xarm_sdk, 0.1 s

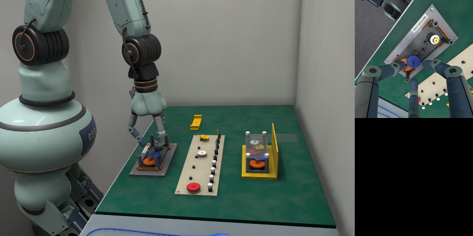R 300 -163 74, 0 0 -100, 100 7 0, 39, tips 0 -27 146, 24 14 147, -24 14 146. Base. Camera 426 -980 475, -6 92 -38, 100 3 -8
arm.set_servo_cartesian([299.8, -163.5, 74.4, -179.9, 0.0, 93.9])
arm.set_gripper_position(235)
arm.move_thumb(0.0, -27.4, 146.3)
arm.move_index(24.3, 14.0, 146.8)
arm.move_middle(-23.7, 13.7, 146.4)
base.move(0.0, 0.0, 0.0)

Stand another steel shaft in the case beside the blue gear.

arm.set_servo_cartesian([319.6, -160.6, 88.6, -179.9, 0.1, 93.9])
arm.set_gripper_position(104)
arm.move_thumb(0.0, -16.2, 146.3)
arm.move_index(13.3, 8.0, 146.8)
arm.move_middle(-13.8, 7.7, 146.4)
base.move(-0.1, -0.1, 0.0)
